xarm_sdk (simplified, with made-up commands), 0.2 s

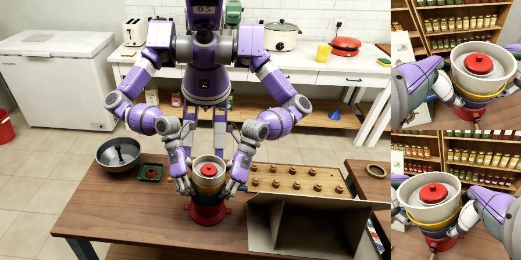R 567 7 151, 3 50 -87, 100 -6 1, 70, tips 14 4 124, 20 91 125, 4 88 125, -13 85 122. L 566 103 150, 4 -50 -87, -99 -10 2, 69, tips 13 -5 124, 23 -91 125, 6 -87 125, -10 -40 64. Base. Camera 1124 70 827, -78 -8 -62, -10 99 0
right.set_servo_cartesian([566.7, 6.7, 151.3, 179.6, -30.0, 87.0])
right.set_gripper_position(622)
right.move_thumb(13.6, 4.4, 124.0)
right.move_index(20.5, 91.2, 125.1)
right.move_middle(4.2, 88.1, 125.2)
right.move_ring(-12.8, 84.6, 121.8)
left.set_servo_cartesian([566.0, 103.3, 149.9, 179.0, -29.9, -83.6])
left.set_gripper_position(611)
left.move_thumb(13.2, -5.1, 124.0)
left.move_index(23.1, -91.2, 125.2)
left.move_middle(6.2, -87.0, 125.4)
left.move_ring(-9.8, -40.4, 63.8)
base.move(0.0, 0.0, 0.0)

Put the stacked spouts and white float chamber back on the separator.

right.set_servo_cartesian([569.3, 6.8, 144.3, 181.4, -29.8, 86.1])
right.set_gripper_position(605)
right.move_thumb(14.6, 5.1, 124.1)
right.move_index(20.6, 89.0, 125.8)
right.move_middle(4.1, 87.8, 125.2)
right.move_ring(-12.8, 85.1, 121.8)
left.set_servo_cartesian([568.6, 103.4, 142.9, 177.3, -29.8, -82.8])
left.set_gripper_position(580)
left.move_thumb(15.6, -7.6, 124.2)
left.move_index(24.0, -89.7, 125.5)
left.move_middle(6.2, -87.2, 125.4)
left.move_ring(-9.8, -40.2, 63.2)
base.move(0.1, -0.1, 0.0)
